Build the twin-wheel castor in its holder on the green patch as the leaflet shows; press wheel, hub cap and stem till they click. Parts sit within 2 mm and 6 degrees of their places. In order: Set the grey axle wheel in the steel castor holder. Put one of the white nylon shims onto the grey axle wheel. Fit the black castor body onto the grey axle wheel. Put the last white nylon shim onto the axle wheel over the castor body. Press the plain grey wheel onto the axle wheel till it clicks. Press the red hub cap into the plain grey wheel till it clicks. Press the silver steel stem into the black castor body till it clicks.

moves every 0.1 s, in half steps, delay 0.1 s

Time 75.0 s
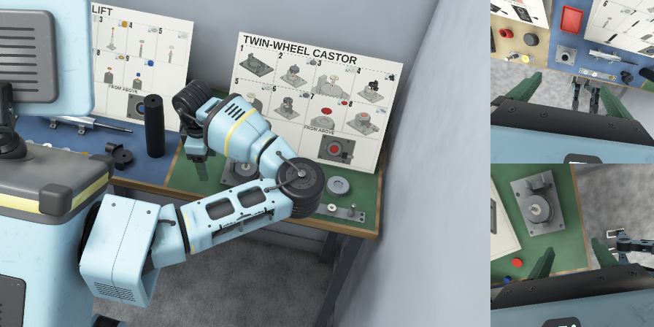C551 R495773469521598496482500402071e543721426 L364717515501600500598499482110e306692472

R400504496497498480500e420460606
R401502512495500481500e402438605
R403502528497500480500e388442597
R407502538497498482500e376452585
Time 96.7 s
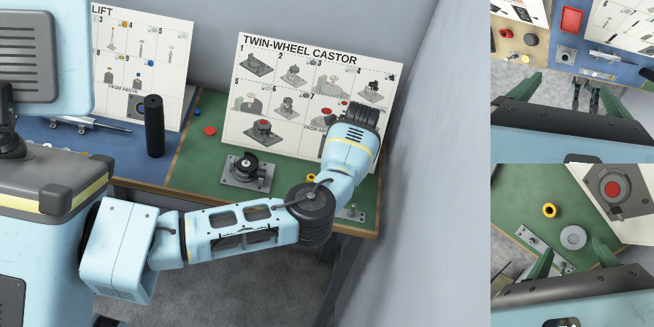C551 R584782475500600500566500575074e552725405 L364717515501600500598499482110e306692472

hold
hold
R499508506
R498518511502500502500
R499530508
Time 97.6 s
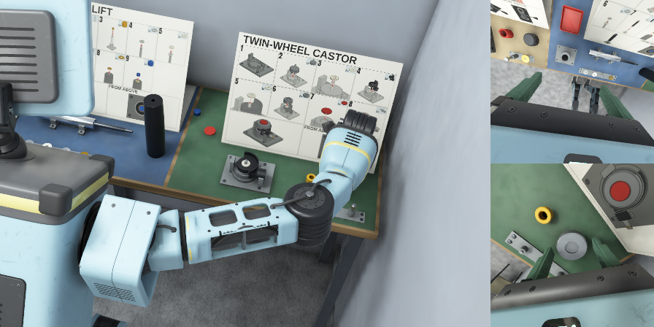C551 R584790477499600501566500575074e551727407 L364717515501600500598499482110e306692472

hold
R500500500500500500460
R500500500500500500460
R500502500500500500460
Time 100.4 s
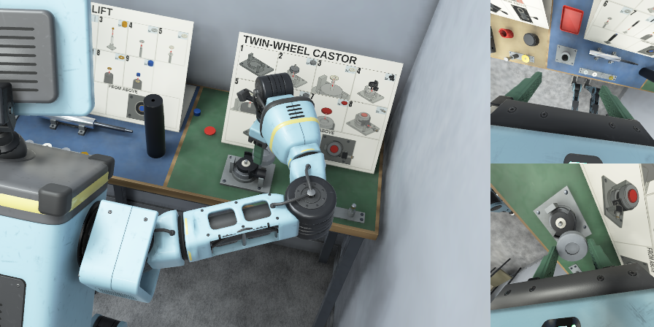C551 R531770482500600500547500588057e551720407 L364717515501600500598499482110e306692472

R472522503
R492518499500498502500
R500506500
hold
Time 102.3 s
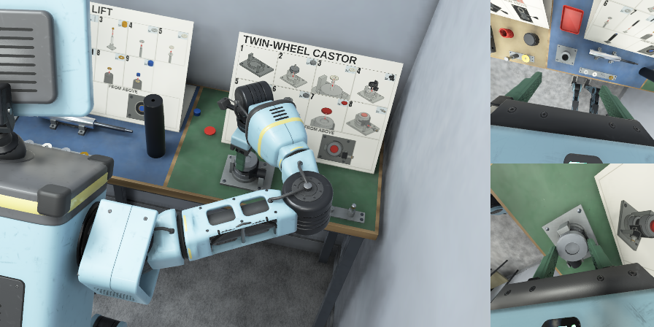C551 R523779482500600501544499590057e550721410 L363717515501600500598499482110e306692472

hold
R500528500
R500522500
R500512500
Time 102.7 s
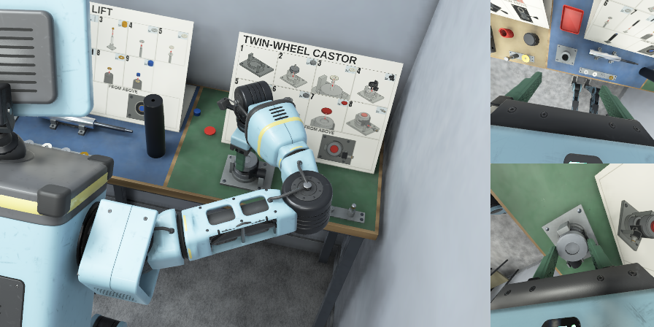C551 R523779483500600501544499590057e550721410 L363717515501600500598499482110e306692472

R500502500
R498494500
R498490500
R498490502
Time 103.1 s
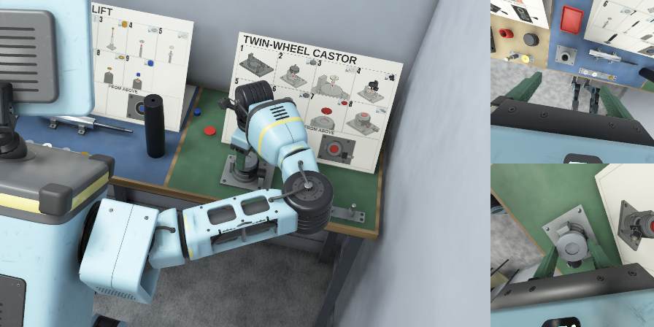C551 R523778483499600500544500590057e550721410 L364717515501600500598499482110e306692472

hold
hold
R500498500
hold
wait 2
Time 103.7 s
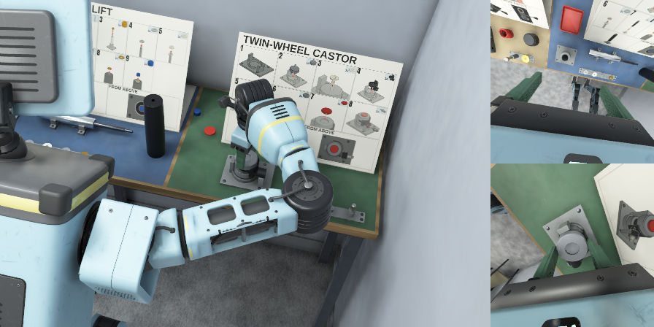C551 R523777483499600501544500590057e550721410 L364717515501600500598499482110e306692472

R498504500
R498508500
R500508500
R500504500500500500511
hold
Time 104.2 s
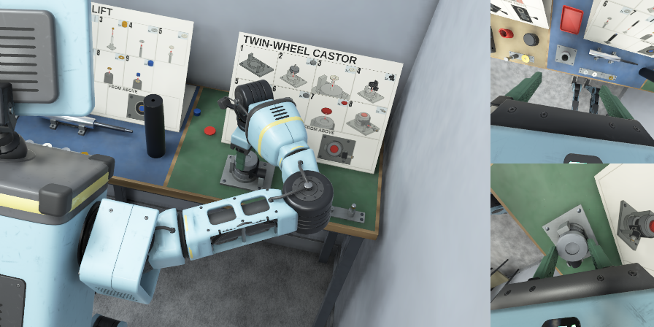C551 R523778483500600501544500590057e550721410 L364717515501600500598499482110e306692472

hold
hold
R500498500
R500486500
R494472499500498500477
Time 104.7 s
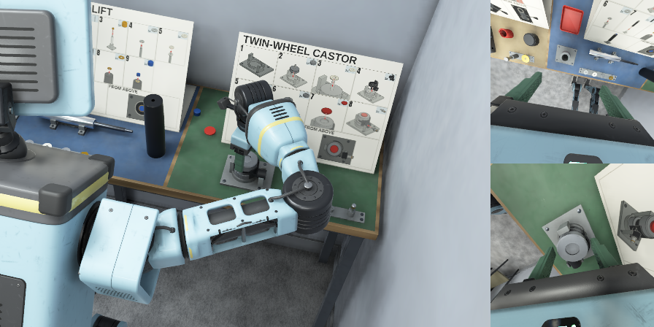C551 R523778483500600500544500590068e550721410 L364717515501600500598499482110e306692472

R473468494500494500500
R448472492500490500500e494480511
R431490511500484500500
R427510538500480500500
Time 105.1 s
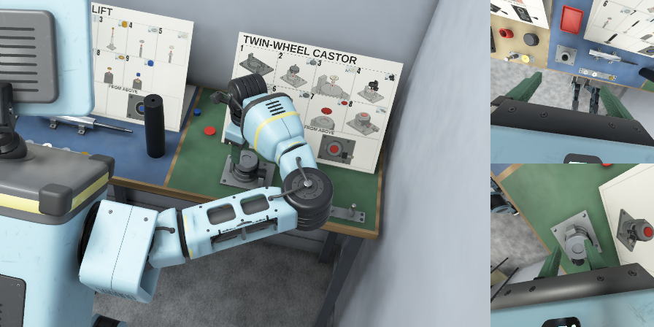C551 R516772482500600501539499592045e548718413 L364717515501600500598499482110e306692472

R438518567498482500500
R456516590500486500500
R470514600500488500500
R476512601500488500500e441496587
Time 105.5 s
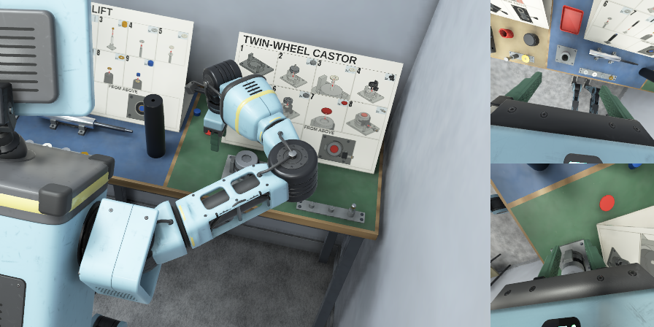C551 R503775498500600500526500596045e539717432 L364717515501600500598499482110e306692472

R481520596502490500500
R486528585502492498500
R494532552
R500530522
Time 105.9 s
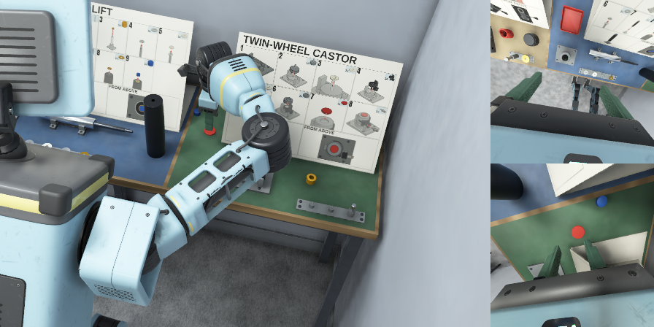C551 R499780517500600499519501598045e528719447 L364717515501600500598499482110e306692472

R503518506502500500500
R500506502
hold
hold
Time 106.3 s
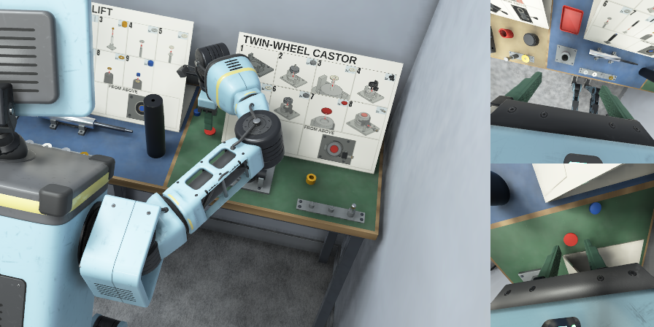C551 R499783518500600500519500598045e527720447 L364717515501600500598499482110e306692472

R502500500
hold
hold
hold
R498508498
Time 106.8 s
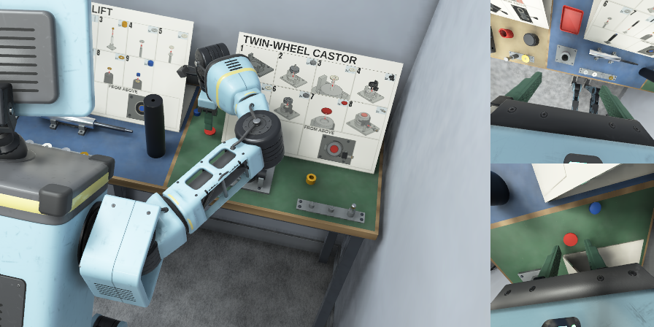C551 R499783518500600500519500598045e528720447 L364717515501600500598499482110e306692472

R493518497500500502500
R495530497
R498536498
R500530498
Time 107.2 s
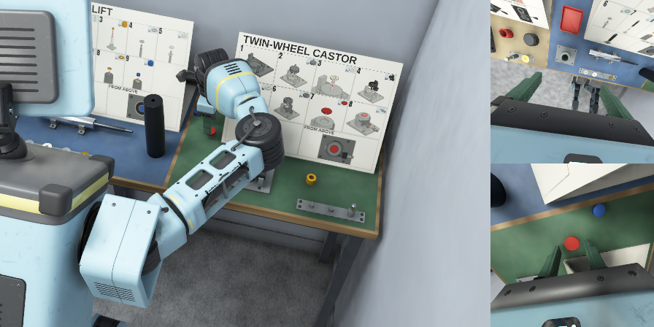C551 R498789518500600500519500598045e528723447 L364717515501600500598499482110e306692472

R498520500
R500510500
R500502500
hold
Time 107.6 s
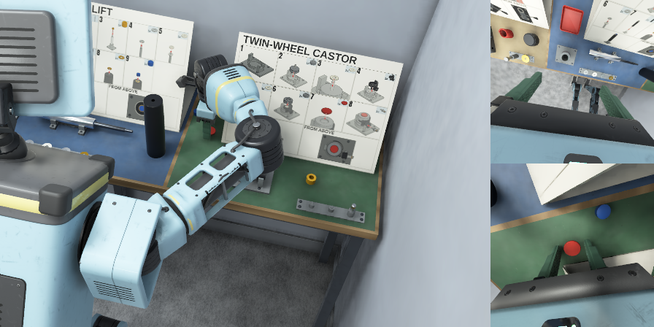C551 R498792518499600500519500598045e528724447 L364717515501600500598499482110e306692472

R500500500500500500460
R500500500500500500460
R500500500500500500460
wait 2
R500500500500500500460
hold
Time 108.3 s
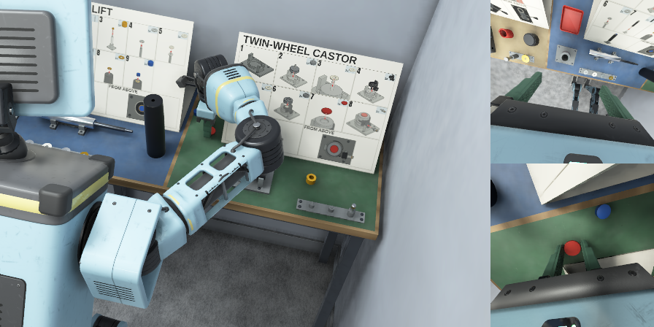C551 R498792518499600500519500598031e528724447 L364717515501600500598499482110e306692472

hold
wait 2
R500488500
R500476498
R501456494500498500500
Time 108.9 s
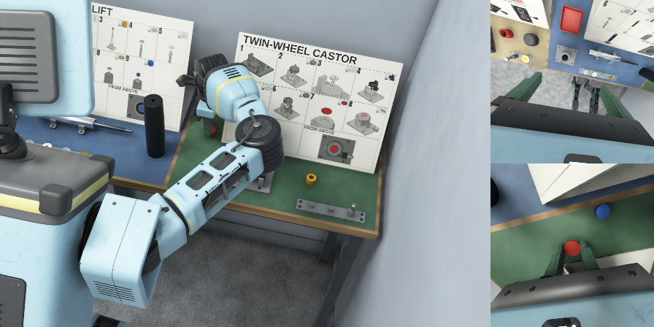C551 R498789518499600500519500598030e528723447 L364717515501600500598499482110e306692472

R503444481500496500500
R509442454498492500500
R514450425498486500500e545472442
R521464407500482502500e556482424
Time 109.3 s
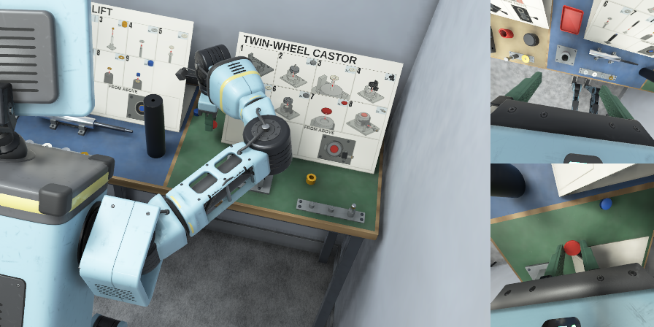C551 R500778508500600500513500599030e534717439 L364717515501600500598499482110e306692472

R524478401500480502500e555494418
R531484402498476500500e551498413
R539482406498472500500
R553480427498468500500
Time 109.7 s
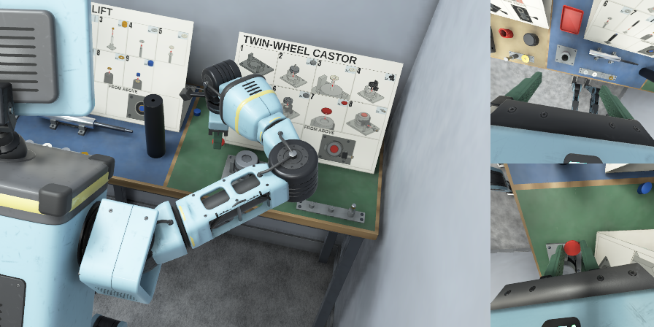C551 R507773487499600501495499600030e546717420 L364717515501600500598499482110e306692472

R563478453498466500500
R568488483498466500500
R563500504500470498500
R542516509500482498500
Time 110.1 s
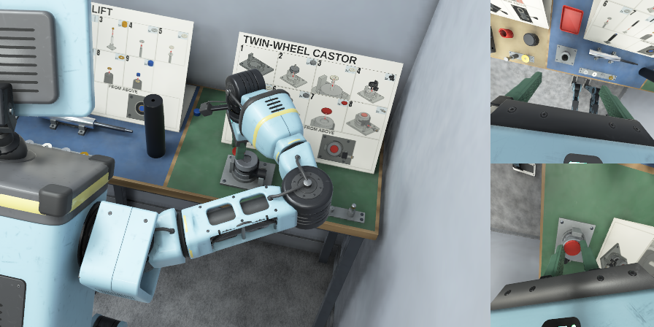C551 R521770482499600500471500596030e550719410 L364717515501600500598499482110e306692472

R519524505
R504518501500498500500
hold
R500500500502500500500
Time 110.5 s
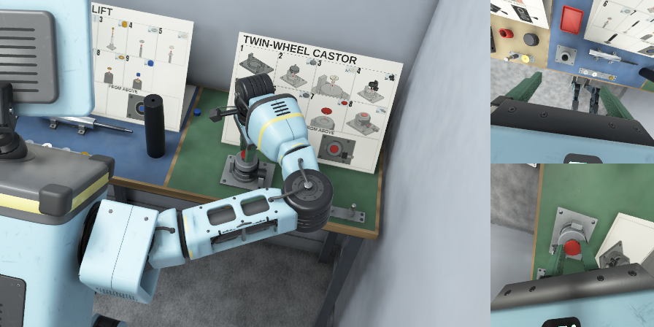C551 R523774483499600500467500595030e550721410 L364717515501600500598499482110e306692472

hold
hold
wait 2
R500504500
R500510498498500502500
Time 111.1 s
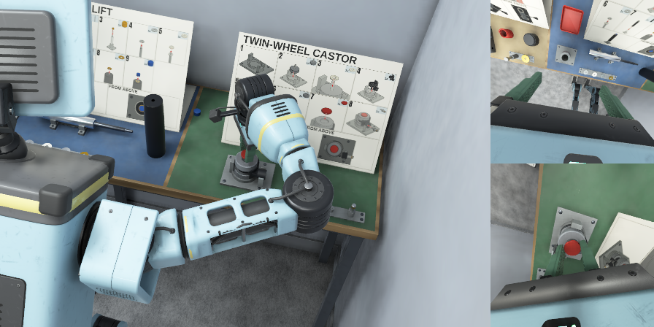C551 R523774483500600501468499595030e550721410 L364717515501600500598499482110e306692472

R500514498
R500516500
R500518500
R500520500
